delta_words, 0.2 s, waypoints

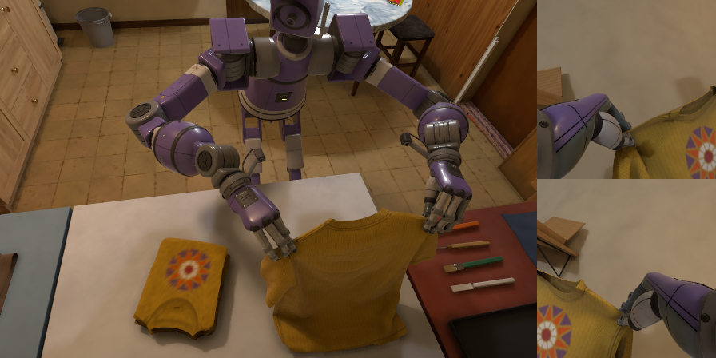R 63 551 269, 54 67 -51, 23 -70 -68, 0, tips 17 39 125, 23 51 126, 7 49 126, -12 47 122. L 354 548 325, -31 67 -68, -4 70 71, 0, tips 17 -40 125, 22 -53 126, 6 -48 126, -12 -47 122. Base. Camera 1695, 4 79 62, 100 -5 0

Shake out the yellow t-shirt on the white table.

R left 4 down 28 away 25 tipaway 0t502535483i495479490m498489494r500500500 L left 5 down 28 away 25 tipaway 0t503465482i497522490m500511494 B500500500
